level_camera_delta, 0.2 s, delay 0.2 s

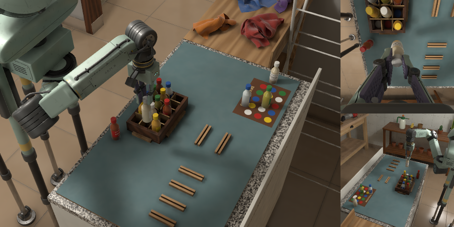R -83 1020 988, 1 100 -1, 87 -1 -49, 18. Base. Camera 1273, 0 74 67, 100 0 0

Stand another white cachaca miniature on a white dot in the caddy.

R463506573501500501482 B500500500
